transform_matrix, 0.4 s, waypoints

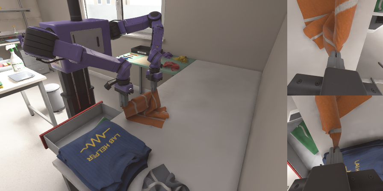R 413 -32 939, 0 0 -100, 100 -8 0, 3. L 434 217 930, 0 0 -100, -100 8 0, 2. Base. Camera 935 -549 1416, -52 69 -50, 79 61 0
right matrix: 0.076 0.997 0.004 0.413 0.997 -0.076 0.002 -0.032 0.002 0.004 -1.000 0.939; gripper: 0.003
left matrix: -0.085 -0.996 0.001 0.434 -0.996 0.085 -0.001 0.217 0.001 -0.001 -1.000 0.930; gripper: 0.002
base: 0.000 0.000 0.000

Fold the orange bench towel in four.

right matrix: 0.103 0.995 0.003 0.408 0.995 -0.103 0.005 -0.031 0.005 0.003 -1.000 0.881; gripper: 0.001
left matrix: -0.116 -0.993 -0.001 0.434 -0.993 0.116 0.002 0.216 -0.002 0.001 -1.000 0.873; gripper: 0.000
